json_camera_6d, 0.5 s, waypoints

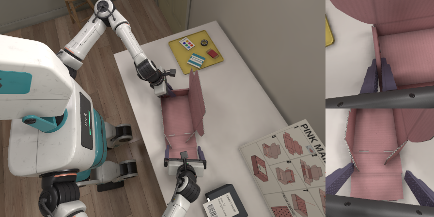R 94 183 815, 6 -28 96, 100 4 -5, 128. L 51 -76 925, 44 30 85, 10 92 -38, 9. Base. Camera 863, -4 -38 -93
{"right": {"position": [0.094, 0.183, 0.815], "rotation": [0.023, -0.961, -0.277, 0.998, 0.038, -0.049], "gripper": 0.128}, "left": {"position": [0.051, -0.076, 0.925], "rotation": [0.893, -0.251, -0.373, 0.100, 0.920, -0.379], "gripper": 0.009}, "base": [0.000, 0.000, 0.000]}

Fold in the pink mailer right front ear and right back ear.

{"right": {"position": [0.085, 0.169, 0.819], "rotation": [-0.049, -0.951, -0.305, 0.999, -0.046, -0.015], "gripper": 0.066}, "left": {"position": [0.051, -0.074, 0.934], "rotation": [0.896, -0.244, -0.371, 0.096, 0.922, -0.374], "gripper": 0.006}, "base": [0.000, 0.000, 0.000]}
